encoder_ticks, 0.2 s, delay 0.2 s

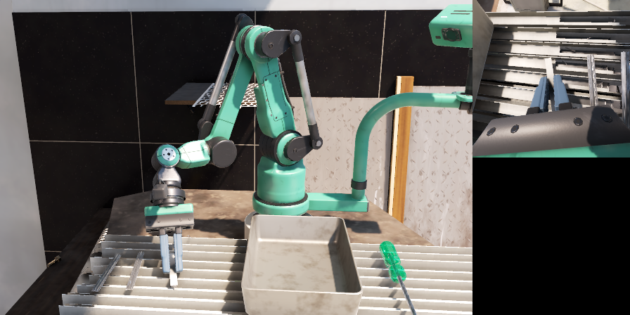R joints 57 16 156 36 79 105, 234 -168 983, 59 16 -79, 26 -96 0, 8. Camera 916 1 1378, -95 -9 -30, -9 100 -1
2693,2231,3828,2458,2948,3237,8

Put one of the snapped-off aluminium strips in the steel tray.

2674,2047,3638,2462,2966,3214,0
